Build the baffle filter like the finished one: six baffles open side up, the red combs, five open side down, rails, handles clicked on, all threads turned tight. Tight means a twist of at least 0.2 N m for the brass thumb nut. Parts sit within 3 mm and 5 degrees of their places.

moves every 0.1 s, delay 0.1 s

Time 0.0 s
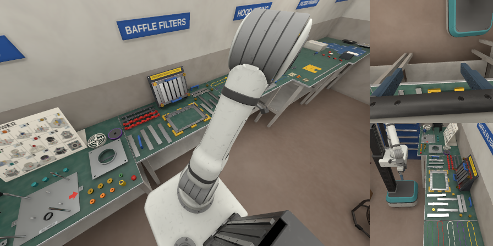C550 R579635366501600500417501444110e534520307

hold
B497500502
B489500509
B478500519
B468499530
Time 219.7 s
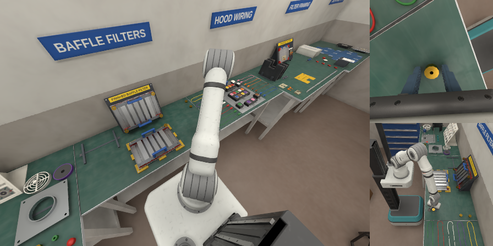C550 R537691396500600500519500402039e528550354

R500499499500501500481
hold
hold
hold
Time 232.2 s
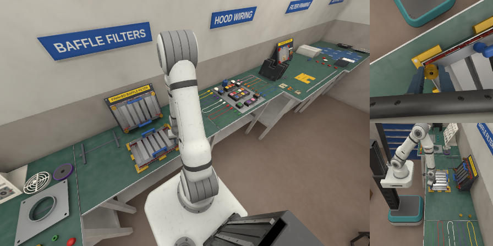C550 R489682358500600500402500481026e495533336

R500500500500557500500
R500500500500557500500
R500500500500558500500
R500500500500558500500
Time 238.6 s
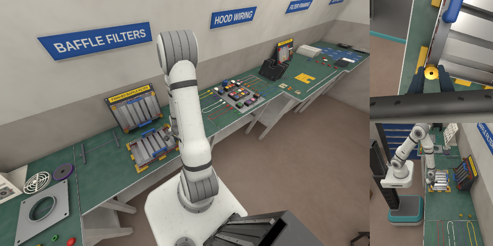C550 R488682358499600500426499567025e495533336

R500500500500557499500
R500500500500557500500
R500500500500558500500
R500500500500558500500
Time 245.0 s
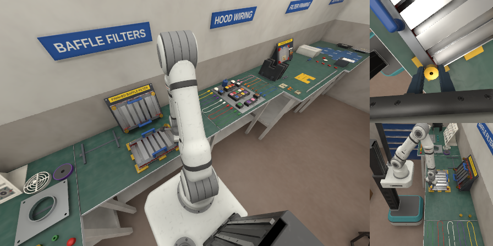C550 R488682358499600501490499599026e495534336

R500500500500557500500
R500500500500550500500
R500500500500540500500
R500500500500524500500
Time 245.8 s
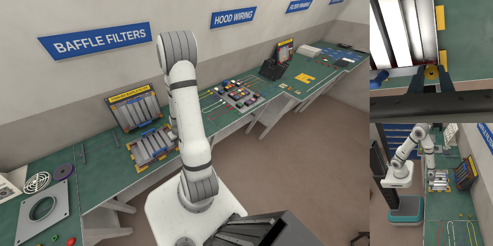C550 R488682358500600500585500553026e495534336

R500500500500453500507
R500500500500443500500
R500499500500443500500
R500499500500443500500
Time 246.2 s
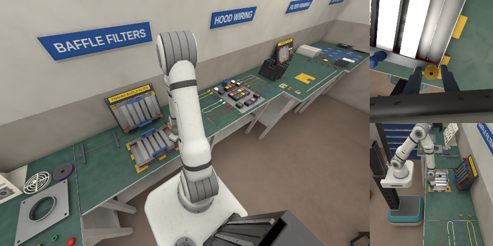C550 R488682358500600500546500589035e495534336

R500500500500442501500
R500500500500442501500
R500500500500443500500
R500500500500443500500
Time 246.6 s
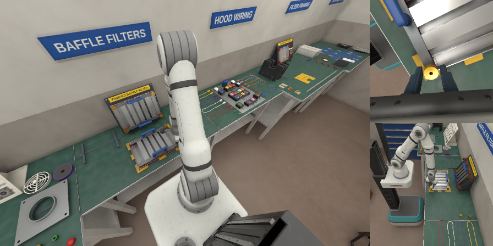C550 R488682358499600501465499594033e495534336

R500500500500443500500
R501500500500442500500
R500500499500442500500
R500500499500443500500
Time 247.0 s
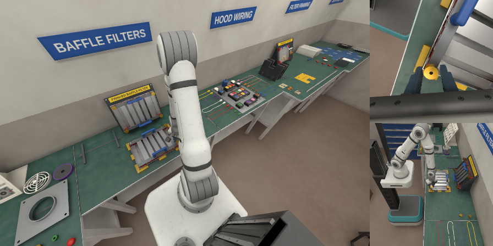C550 R488682358500600501407500537033e495534336

R500500500500443500500
R500499500500442500500
R500499500500442500500
R500500500500443500500
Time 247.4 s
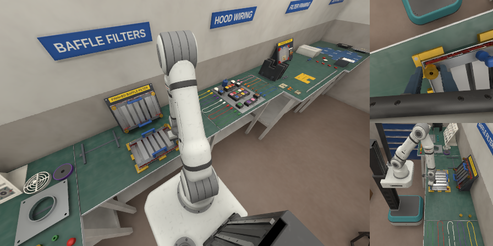C550 R488682358500600500411500455033e495534336

R500500500500443500500
R500500500500443500500
R500500500500443500500
R500500500500442500500
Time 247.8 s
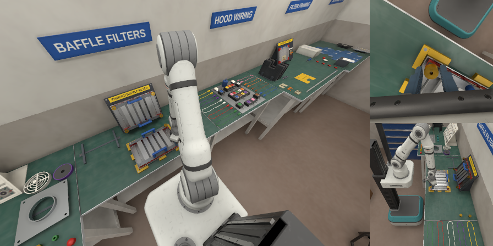C550 R488682358500600500473500404033e495533336

R500500500500442500500
R500500500500443500500
R500500500500443500500
R500499500500443501500
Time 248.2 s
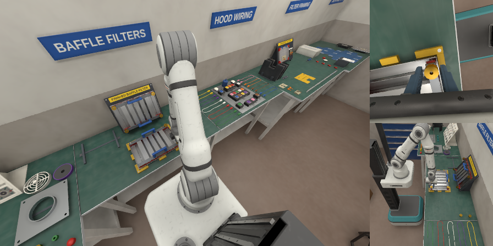C550 R488682358500600500554500416033e495534336

R500499500500444501500
R501500500500450500500
R500500500500462500482
R500500500500499500500
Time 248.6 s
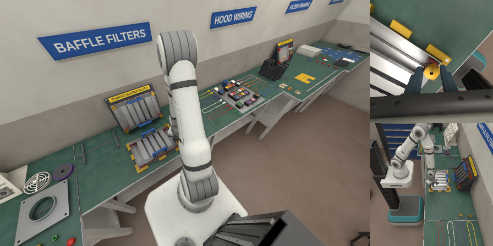C550 R488682358500600500598500479033e495534336

R500500500500535500500
R500500500500554500500
R500500500500558500500
R500500500500558500500
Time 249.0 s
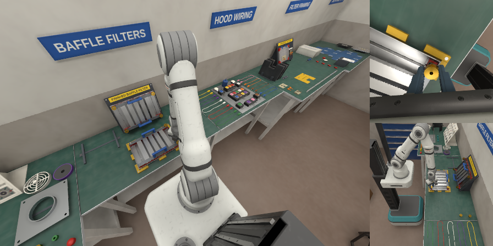C550 R488682358500600500587500450026e495534336

R500500500500557500500
R500500500500557500500
R500500500500558500500
R500500500500558500500
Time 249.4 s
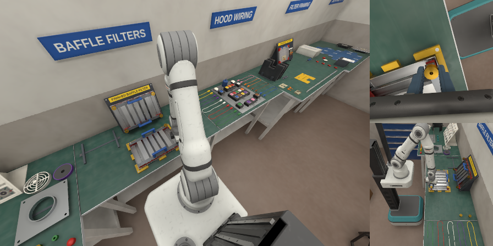C550 R489682358500600501521501402026e495534336

R500500500500557500500
R500500500499557500500
R500500500499558500500
R500500500499558500500
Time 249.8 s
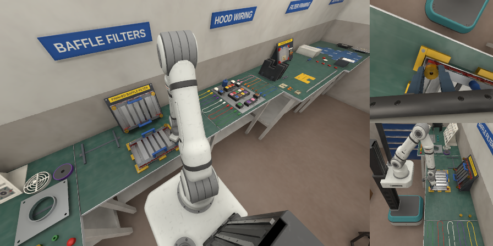C550 R489682358500600501442500419026e495534336

R500500500500555500500
R500500500500542500500
R500500500500528500500
R500500500500520500500
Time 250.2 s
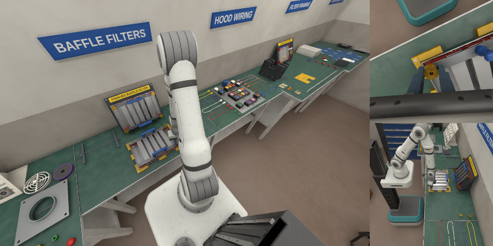C550 R488682358500600501403500475026e495534336

R500500500500519500500
R500500500500519500500
R500500500500521500500
R500500500500534500500
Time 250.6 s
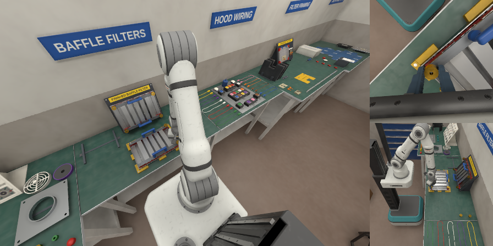C550 R488682358500600501401500510026e495534336

R500500500500549500500
R500500500500556500500
R500500500500557500500
R500500500500557500500
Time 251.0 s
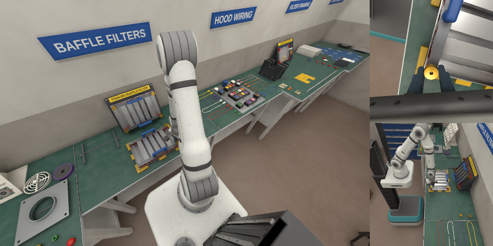C550 R488682358500600501426499567026e495534336

R500500500499555500500
R500500500500488500500
hold
hold
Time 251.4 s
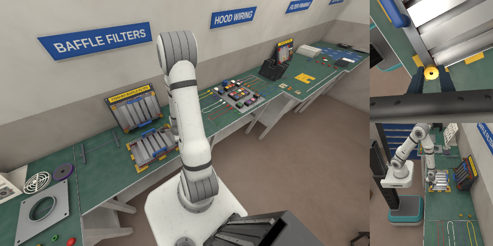C550 R488682358500600500465500594027e495534336

hold
hold
R500500500500524500500
R500500500500544500500
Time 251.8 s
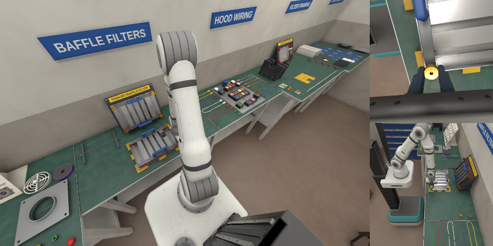C550 R488682358500600501449499586024e495534336

R500500500500540500500
R500500500500523500500
R500500500500510500500
hold
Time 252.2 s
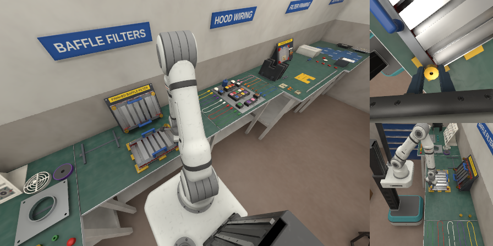C550 R488682358500600501493499600026e495534336

hold
R500500500500498500510
R500500500500490500500
R500500500500472500500
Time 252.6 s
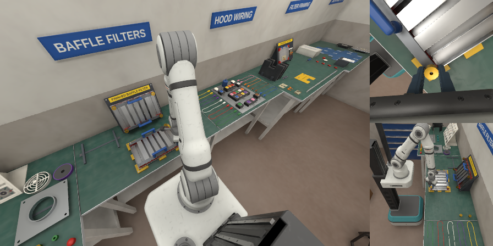C550 R488682358500600501494499600026e495534336

R500500500500454500500
R500500500500445500500
R500500500500443500500
R501499500500443500500
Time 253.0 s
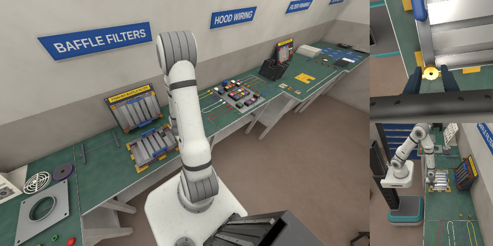C550 R488683358500600501441499581036e495534336

R501499500500443500500
R500500500500443500500
R500499500500446500500
R500492500500463500500
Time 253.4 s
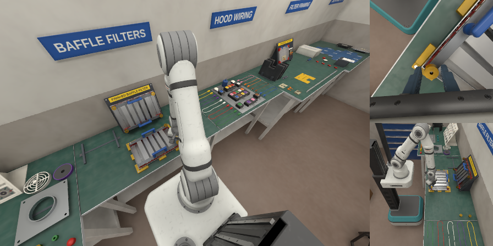C550 R488682358500600501401500511036e495534336

R500482500500480500500
R501470503500486500500
R502463508500485500500
R504467517500483500500
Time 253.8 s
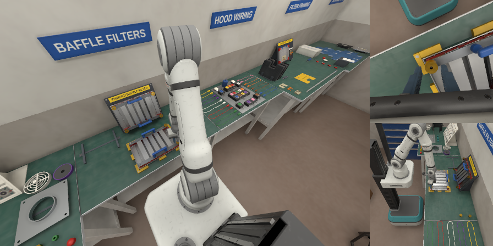C550 R489675358500600501404500471036e497529329

R507477525500482500503
R509490537499482500500
R512499545500482500500
R513506549500482500500
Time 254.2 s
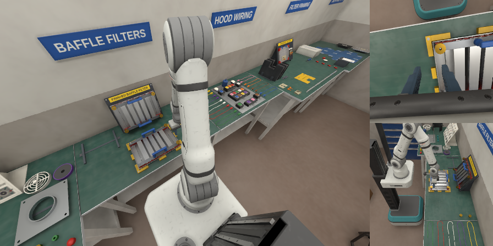C550 R491665369499600501415500447039e502525325

R513509551500482500500
R513510551500482500500
R514509551501482500500
R514509551501482500500
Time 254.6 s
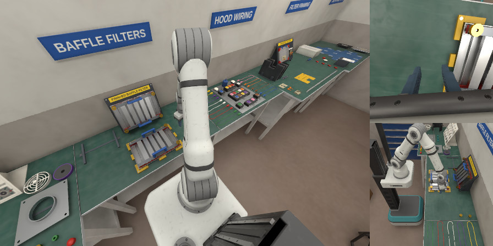C550 R497668390499600500432499427039e504533338

R513509551501482500500
R513509552501482500500
R513509551501482500500
R514509551500482500500
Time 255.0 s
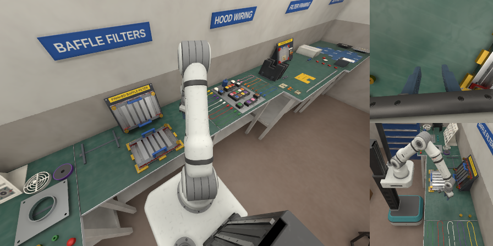C550 R502671408499600500451500413039e507544350

R514509551500482500500
R514509552501482500500
R514509551501483500500
R513509550501483500500
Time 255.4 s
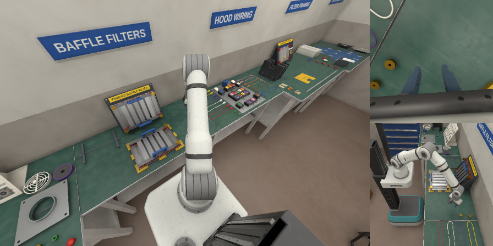C550 R509676433499600499479499402039e511558362

R512508546501484500500
R508505529501490500500
hold
R499499501
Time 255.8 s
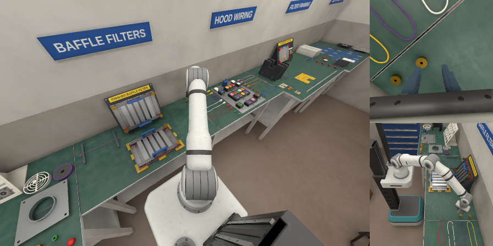C550 R514679450500600499500499400039e513574370

hold
R500500502500499500500
R502501508500497500500
R504502513500495500500
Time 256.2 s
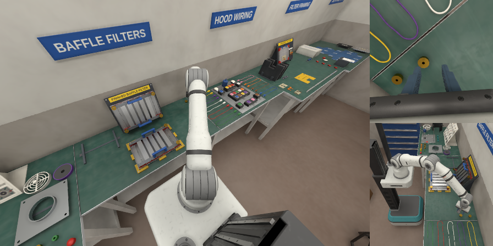C550 R514679451500600500501500400039e513574371

R503502511
hold
hold
hold
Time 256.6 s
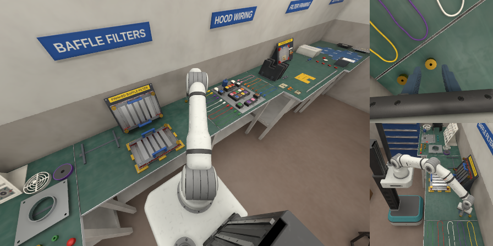C550 R515680455500600500505500400039e514579373

R500502500500497500500
R500503500500493500500
R499505501500487500500
R498508501501484500500
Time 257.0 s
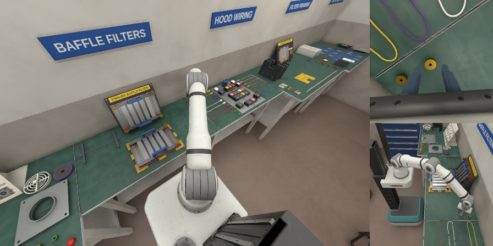C550 R515680455500600500510500400039e514579373

R498516501501487500500
R499522500500491500500
R500522500
R500516500
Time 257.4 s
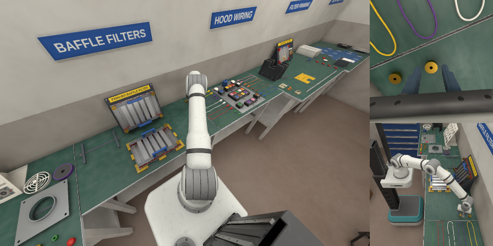C550 R514686456500600500528500404039e513583374

R500508499
hold
hold
R500499500500500500481
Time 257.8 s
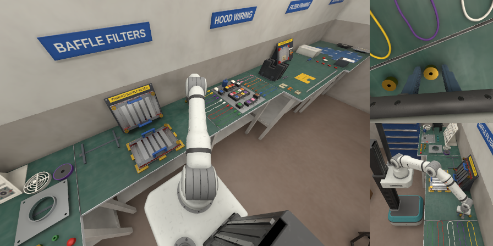C550 R514691456500600500529500404039e513586375

hold
hold
hold
hold
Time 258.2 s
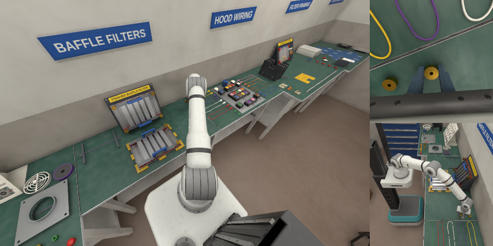C550 R514691456500600500529500404025e513586375

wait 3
R500490500500497500500
R500478500500494500500
R498462499501489500500
R495452495500485500500
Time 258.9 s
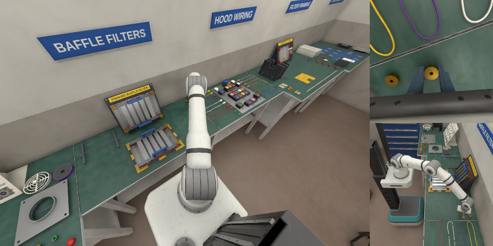C550 R514687456500600500533500406025e513583374

R487452488500482500500
R478462478500481500500
R468477469500481500500
R462489463500482500500
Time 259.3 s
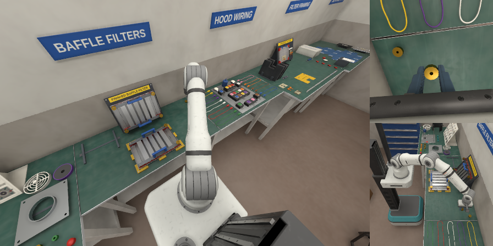C550 R510670452500600501552500415025e510568368

R459497460499484500500
R458499460499484500500
R458500460500484500500
R459500459500484500500
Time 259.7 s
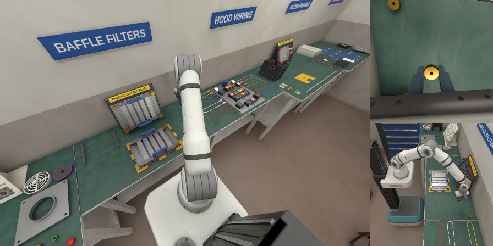C550 R494666437500600500572500431025e501554359

R459499459500484501500
R459499460499484501500
R459500460499484500500
R458500460500483500500
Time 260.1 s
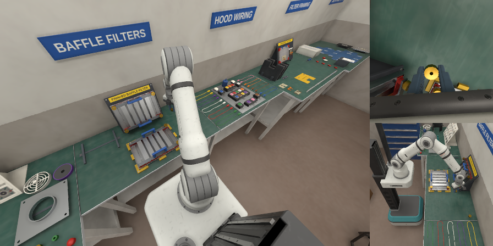C550 R474666418500600501588500453025e492546350

R458499460500483500500
R459499460500484500500
R459500460499484500500
R459500460499484500500
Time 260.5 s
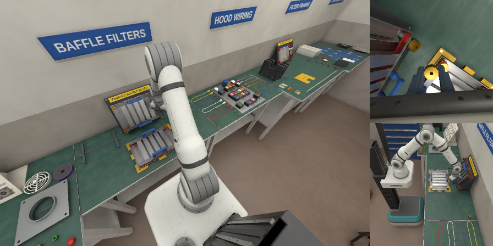C550 R456666401501600501597500475025e483541341

R459499460500484500500
R459499460500484501500
R458499460500484501500
R459500460499484500500
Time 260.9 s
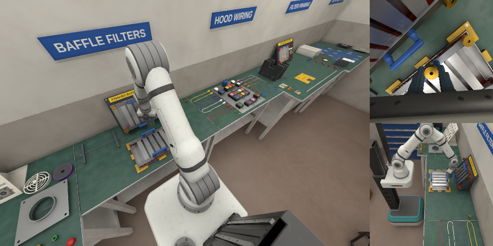C550 R439666384500600501600500499025e474538333

R458500460499484500500
R459501461500484500500
R460504461500484500500
R462508463500485501500
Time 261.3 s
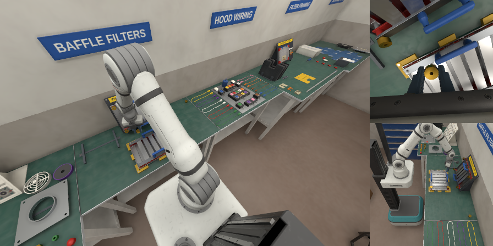C550 R421666367501600501597499523025e465538324

R472513474499489501500
R485515486499494500500
R495510495500498500500
hold
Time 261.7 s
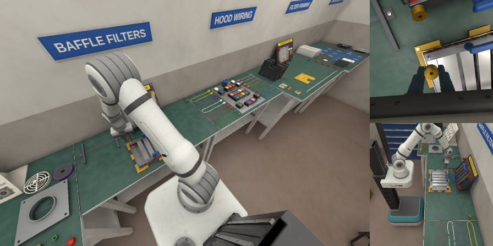C550 R409671356501600501592499538025e456541320

hold
R501500500
hold
R500500500
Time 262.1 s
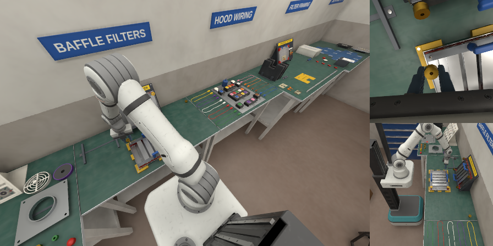C550 R408672355500600501592499539025e456542320

R499503502
R498509505
R498514506
R498516505
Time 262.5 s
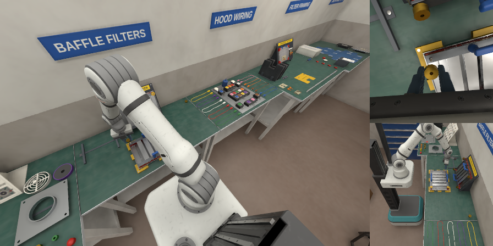C550 R408673356500600501592499539025e455543321

R499513503
hold
R500501500
hold
